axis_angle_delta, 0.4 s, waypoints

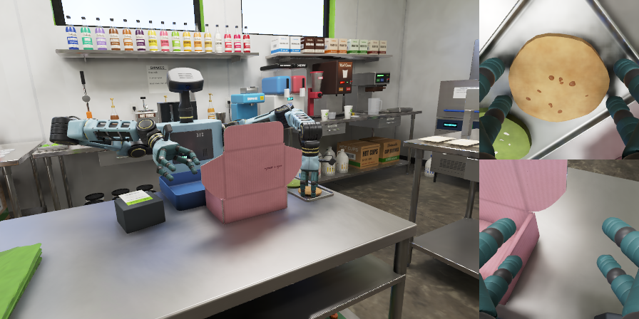R 522 -152 165, 83 29 -47, 33 -94 0, 70, tips 19 -43 131, 19 43 131, -19 43 131, -19 -43 131. L 556 310 19, 0 0 -100, 70 -72 0, 88, tips 19 52 131, 19 -52 131, -19 -52 131, -19 52 131. Base. Camera 1343 -354 390, -88 42 -24, 44 90 -5

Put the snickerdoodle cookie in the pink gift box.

right position: 0.0 0.0 0.0; gripper: 6.9; thumb: 0.0 0.0 0.0; index: 0.0 0.0 0.0; middle: 0.0 0.0 0.0; ring: 0.0 0.0 0.0
left position: 0.0 0.0 -0.1; rotation: -0.36 -0.85 0.38 0.1; gripper: 7.8; thumb: 0.0 -0.6 0.0; index: 0.0 0.5 0.0; middle: 0.0 0.5 0.0; ring: 0.0 -0.6 0.0
base: 0.0 0.0 0.0
